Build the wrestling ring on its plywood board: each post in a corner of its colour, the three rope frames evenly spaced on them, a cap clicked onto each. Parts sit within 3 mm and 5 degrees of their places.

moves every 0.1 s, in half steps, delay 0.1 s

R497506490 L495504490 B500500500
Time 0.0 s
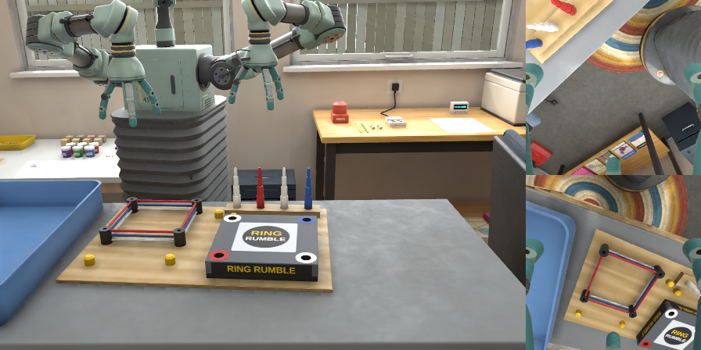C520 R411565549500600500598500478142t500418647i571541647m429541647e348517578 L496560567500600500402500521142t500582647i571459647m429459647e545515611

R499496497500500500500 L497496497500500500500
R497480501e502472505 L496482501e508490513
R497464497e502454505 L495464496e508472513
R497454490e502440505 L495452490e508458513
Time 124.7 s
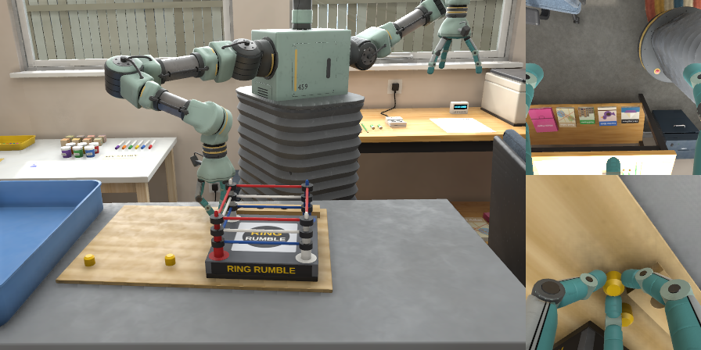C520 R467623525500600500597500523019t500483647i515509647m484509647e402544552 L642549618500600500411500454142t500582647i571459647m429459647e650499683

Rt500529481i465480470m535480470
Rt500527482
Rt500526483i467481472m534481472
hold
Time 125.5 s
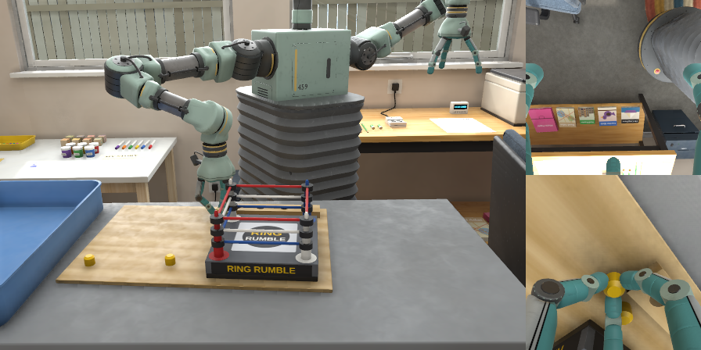C520 R467621525500600500597500523015t500486645i513508646m486508646e402544552 L642549618500600500411500454142t500582647i571459647m429459647e650499683

R501418492
R505404480
R511400470
R518404455e541494443 Le507532522
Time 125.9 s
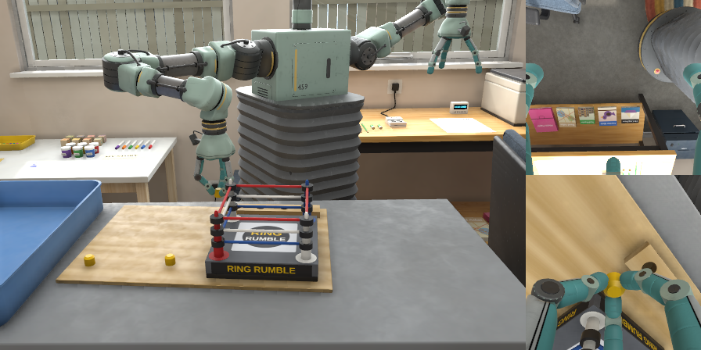C520 R468603522500600499597500523015t500486645i513508646m486508646e401541553 L642548618500600500411500454142t500582647i571459647m429459647e650499683

R524410445
R528418432
R532426427
R532446428
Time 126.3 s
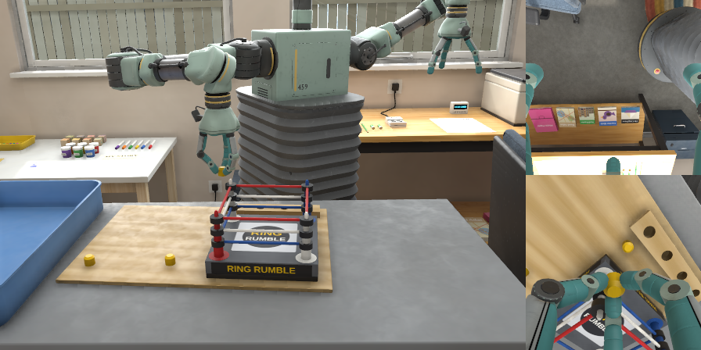C520 R472589512500600500597500523015t500486645i513508646m486508646e406540547 L642549618500600500411500454142t500582647i571459647m429459647e650499683

R529468436
R518498455
R508520477
R498526493
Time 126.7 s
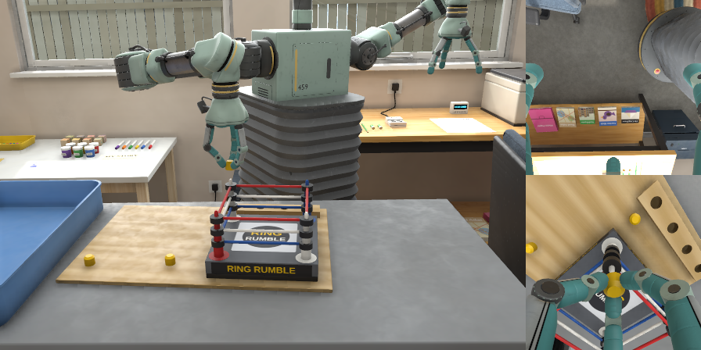C520 R477583502500600500597500523015t500486645i513508646m486508646e414539538 L643549618500600500411500454142t500582647i571459647m429459647e650499683

hold
hold
Rt500525484m534482472
hold
R498506499
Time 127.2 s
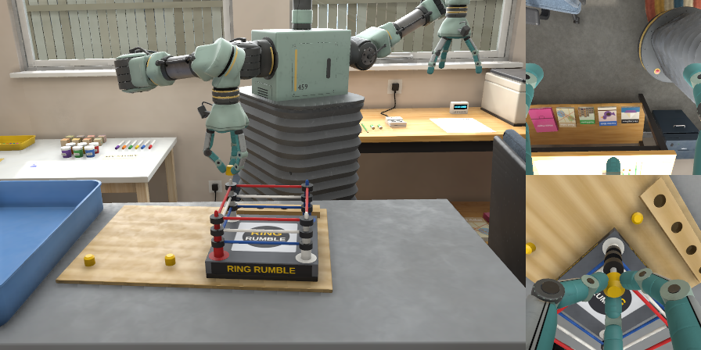C520 R477585501500600500597500523015t500486645i514508646m486508646e414540538 L642548618500600500411500454142t500582647i571459647m429459647e650499683

R498514499
R496524499
R496530501
R496532501
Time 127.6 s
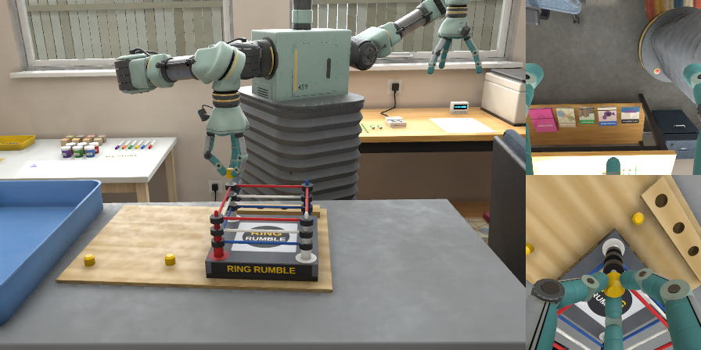C520 R477588501500600500597500523015t500486645i514508646m486508646e414541538 L642549618500600500411500454142t500582647i571459647m429459647e650499683

R498532499
R498532499
R498532499
R497540501
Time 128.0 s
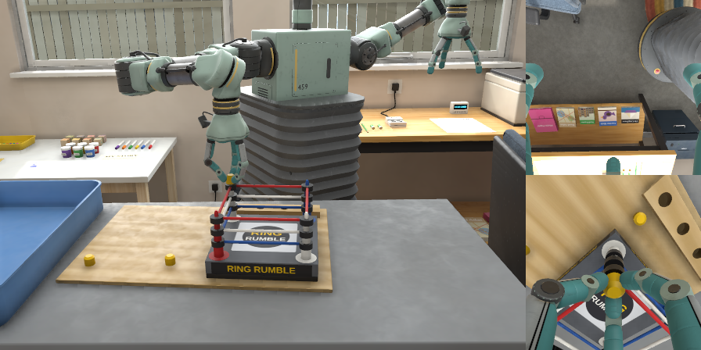C520 R477591501501600499597500523015t500486645i514508645m486508645e414542538 L643548618500600500411499454142t500582647i571459647m429459647e650499683

R496540499t500526484m533481473
R494536498
R494524500
R494510500
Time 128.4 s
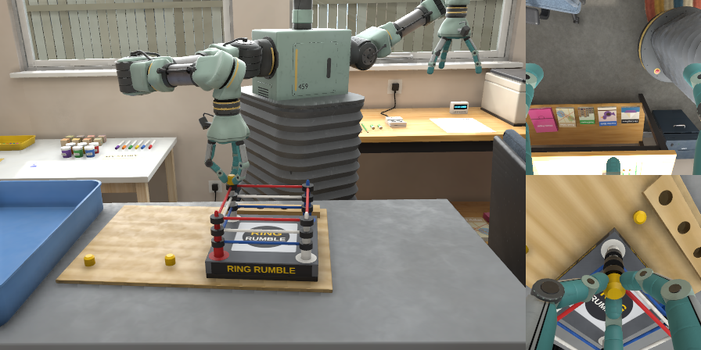C520 R478592501501600498597499523015t500486644i514508644m486508645e414542538 L643549619499600500411499454142t500582647i571459647m429459647e650498682

R494498500
R496490501
R497488503
hold
